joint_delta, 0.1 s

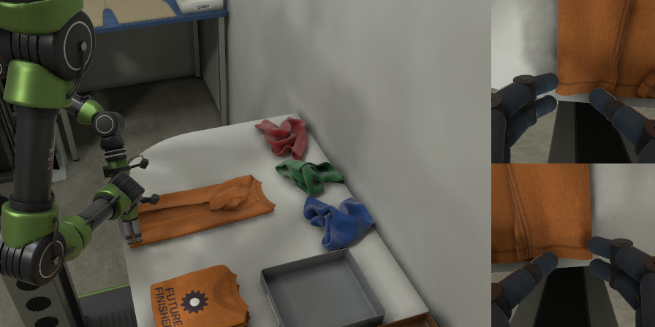R joints -54 -36 109 33 -44 126, 157 -47 45, 1 0 -100, 0 -100 0, 27, tips 0 -22 145, 12 21 147, -12 22 147. L joints -39 -41 111 40 -50 109, 155 90 46, 1 0 -100, 1 -100 0, 28, tips 0 23 146, 12 -22 147, -12 -22 147. Torso joints 765. Base. Camera 147 -1087 1152, 23 72 -65, 95 -30 0

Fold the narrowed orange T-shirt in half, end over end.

R497505494494497508499t500500500i500500501m500500500 L502504493502500495499t500500500i500499500m500500500 B500500500
